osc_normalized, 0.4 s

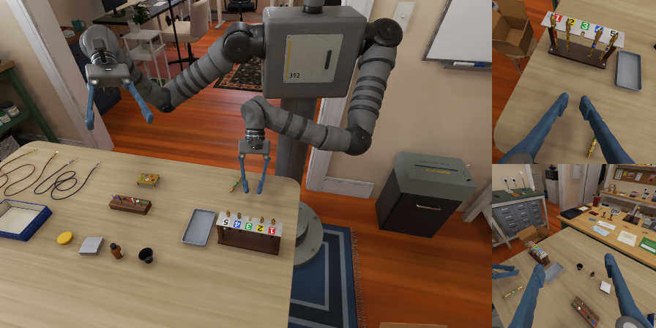R 421 -537 335, 80 36 -49, 51 -83 22, 124. L 407 -203 55, 54 -5 -84, -10 -99 -1, 24. Camera 980 -221 692, -74 0 -68, 1 100 -1

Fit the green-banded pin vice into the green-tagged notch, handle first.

[0.000, 0.000, 0.000, 0.000, 0.000, 0.000, -1.00, -0.195, -0.204, 0.003, 0.001, -0.002, -0.330, 0.60]
